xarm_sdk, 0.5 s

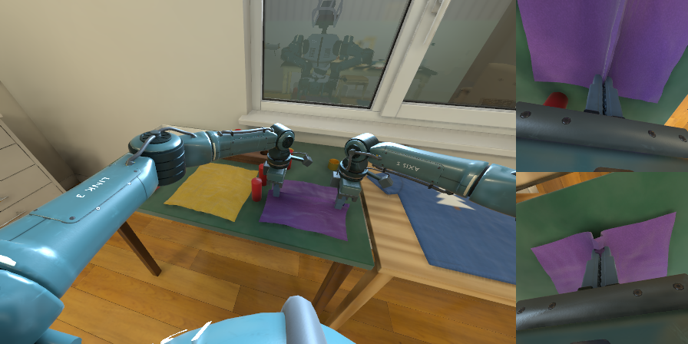R 553 -162 34, -1 1 -100, -99 10 1, 2. L 571 38 34, -1 -2 -100, -100 9 0, 2. Base. Camera 114 16 484, 77 15 -62, 19 -98 0
right.set_servo_cartesian([553.0, -162.4, 34.2, 179.6, 0.4, -95.8])
right.set_gripper_position(15)
left.set_servo_cartesian([570.5, 37.6, 34.0, 179.8, -0.9, -95.3])
left.set_gripper_position(17)
base.move(0.0, 0.0, 0.0)

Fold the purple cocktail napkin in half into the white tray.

right.set_servo_cartesian([553.4, -163.2, 45.7, 179.6, 0.3, -95.9])
right.set_gripper_position(0)
left.set_servo_cartesian([569.9, 38.3, 45.0, 179.1, -0.6, -95.3])
left.set_gripper_position(40)
